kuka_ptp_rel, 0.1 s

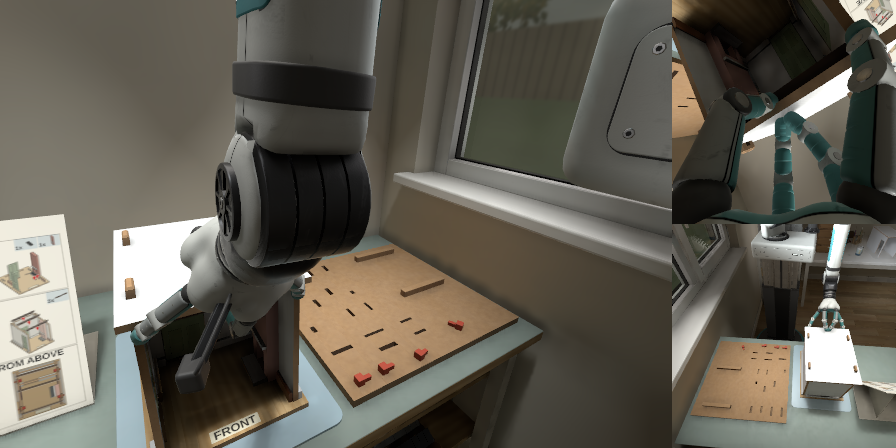R joints -59 51 126 55 -48 -2, 436 331 249, 76 8 -65, 65 5 76, 8, tips 0 -24 149, 89 -32 145, 6 3 144, -4 4 144, -89 -30 145. Torso joints 934. Base. Camera 74 374 469, 82 -43 -36, -45 -89 5

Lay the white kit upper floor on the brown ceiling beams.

PTP_REL {A1 0.68, A2 -0.56, A3 0.00, A4 -0.35, A5 1.83, A6 -0.38}
GRIP(0.0)
SET_thumb({thumb_x 0.0, thumb_y -14.0, thumb_z 8.0})
SET_index({index_x 0.0, index_y -1.4, index_z -0.4})
SET_middle({middle_x 6.5, middle_y 6.0, middle_z 5.5})
SET_ring({ring_x -6.0, ring_y 7.0, ring_z 6.0})
SET_little({little_x 0.4, little_y -0.9, little_z -0.2})
